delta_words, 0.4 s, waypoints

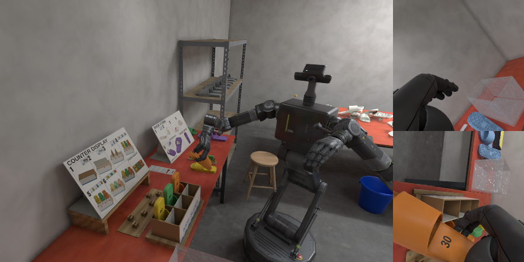R 6 630 1102, -67 74 -8, 33 20 -92, 44, tips 15 17 124, 24 77 125, 7 76 125, -10 43 56, -22 42 51. L 439 441 715, -46 82 -34, 66 57 48, 96, tips 15 12 123, 21 -106 124, 4 -106 125, -13 -107 122, -28 -104 102. Base. Camera 867, 1 40 92, 100 -2 0

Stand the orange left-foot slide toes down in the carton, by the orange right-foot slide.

R left 24 up 38 near 82 tipnear 3 cw 20 tipleft 19 close 15t503528493i498486497m499486497r500499500l500500500 L right 0 tipaway 0
